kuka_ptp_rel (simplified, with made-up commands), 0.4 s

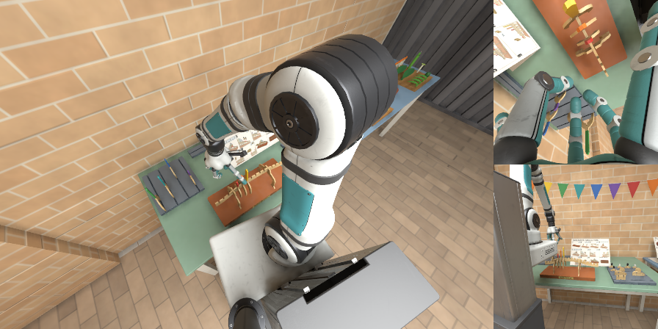R joints -16 3 135 -6 39 -84, 422 85 269, 7 -5 -100, -24 97 -7, 23, tips 0 -20 147, 113 -36 129, 12 16 147, -11 15 147, -113 -37 129. Torso joints 759. Base. Camera 6 157 913, 51 -23 -83, -41 -91 0

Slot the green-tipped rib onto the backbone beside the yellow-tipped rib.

PTP_REL {A1 -11.98, A2 9.73, A3 -12.87, A4 1.46, A5 4.79, A6 10.98}
GRIP(23.3)
